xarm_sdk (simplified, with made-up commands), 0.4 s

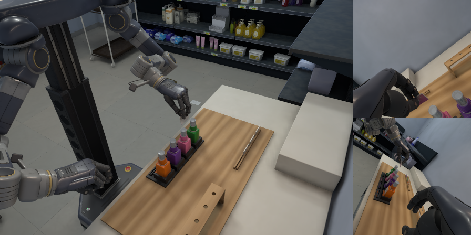R 467 -348 229, 11 32 -94, 32 88 34, 33, tips 15 23 124, 23 71 125, 6 71 126, -10 40 66, -21 39 60. L 489 51 208, 41 -1 -91, -91 2 -41, 0, tips 15 -41 125, 24 -55 126, 6 -55 125, -10 -42 56, -22 -42 51. Base. Camera 910 -578 803, -45 63 -63, 84 55 -5
right.set_servo_cartesian([467.3, -348.3, 229.4, 160.0, -0.1, 160.1])
right.set_gripper_position(294)
right.move_thumb(15.1, 22.7, 124.3)
right.move_index(23.4, 70.7, 125.0)
right.move_middle(6.1, 71.1, 125.5)
right.move_ring(-9.6, 40.2, 65.7)
right.move_little(-21.4, 38.7, 60.0)
left.set_servo_cartesian([488.9, 51.5, 207.6, -155.7, -0.1, -91.0])
left.set_gripper_position(0)
left.move_thumb(15.1, -41.0, 124.6)
left.move_index(23.7, -54.7, 125.6)
left.move_middle(6.5, -55.2, 125.1)
left.move_ring(-10.0, -41.8, 56.4)
left.move_little(-21.8, -41.9, 51.1)
base.move(0.0, 0.0, 0.0)

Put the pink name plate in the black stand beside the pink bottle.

right.set_servo_cartesian([467.6, -348.3, 229.3, 160.1, -0.2, 160.1])
right.set_gripper_position(293)
right.move_thumb(15.3, 22.8, 124.3)
right.move_middle(6.1, 71.2, 125.5)
right.move_ring(-9.7, 40.2, 65.4)
right.move_little(-21.2, 38.7, 60.1)
left.set_servo_cartesian([441.5, 40.6, 182.9, -154.2, 0.1, -90.9])
left.move_thumb(16.0, -50.0, 121.6)
left.move_index(22.7, -50.2, 124.1)
left.move_middle(6.1, -51.6, 123.9)
left.move_ring(-10.0, -42.7, 55.6)
left.move_little(-21.5, -42.0, 51.0)
base.move(-0.1, 0.0, 0.0)
